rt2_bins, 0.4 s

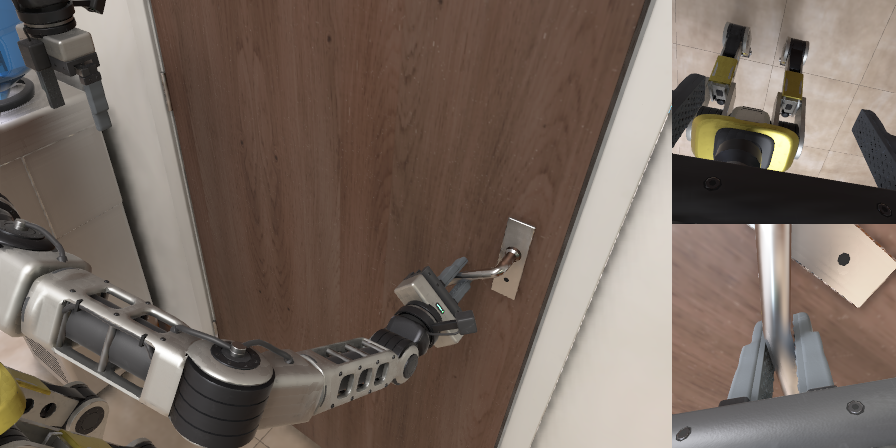R 546 -567 972, 100 -2 3, 0 -75 -66, 16. L 277 -34 1202, 0 0 -100, 0 -100 0, 110. Camera -88 -789 1578, 62 47 -62, 60 -80 0

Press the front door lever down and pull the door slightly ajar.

0 80 139 134 152 127 111 255 128 128 128 128 128 128 0
